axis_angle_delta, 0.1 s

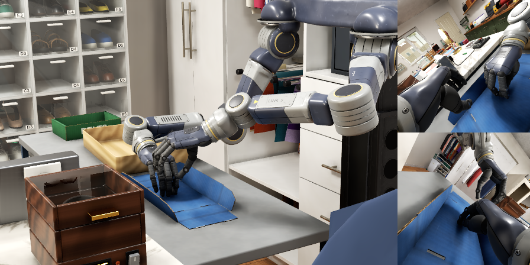R 520 -67 872, 1 48 -88, -1 88 48, 0, tips 14 56 121, 24 49 123, 2 54 125, -12 51 122, -28 53 110. L 555 14 959, 29 -21 -93, -85 39 -35, 39, tips 15 -20 125, 21 -74 125, 4 -74 125, -13 -75 121, -28 -76 109. Base. Camera 1220 1448 1466, -45 -86 -25, -88 47 -2

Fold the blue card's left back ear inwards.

right position: -0.3 0.1 -1.4; rotation: -0.72 0.68 0.15 1.3; thumb: -0.3 -1.3 0.4; index: 0.0 0.2 0.1; middle: 0.1 -0.3 -0.1; ring: 0.0 0.1 0.0; little: 0.0 0.0 0.0
left position: 2.1 1.0 0.3; rotation: -0.27 -0.36 -0.89 8.9; gripper: 4.2; thumb: 0.0 0.2 0.0; index: 0.0 -0.2 0.0; middle: 0.0 -0.1 0.0; ring: 0.0 -0.1 0.0; little: 0.0 -0.1 0.0
base: 0.0 0.0 0.0
